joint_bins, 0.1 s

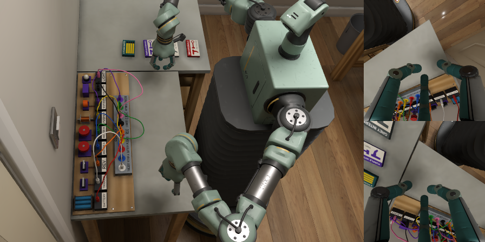R joints 83 57 -91 131 -131 106 131, 371 -247 132, 0 0 -100, 0 100 0, 30, tips 0 -37 147, 14 8 147, -14 8 147. L joints 83 58 -90 131 -131 106 130, 369 254 131, 0 0 -100, -1 100 0, 30, tips 0 38 147, 14 -8 146, -14 -8 146. Torso joints 389. Base. Camera 534 718 1297, -16 -51 -85, -99 10 12

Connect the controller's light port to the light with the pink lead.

128 128 128 128 128 128 128 54 128 128 128 128 128 128 128 128 128 128 128 128 128 128 128 128 56 128 128 128 130 127 128 127 127 128 128 128 128 128
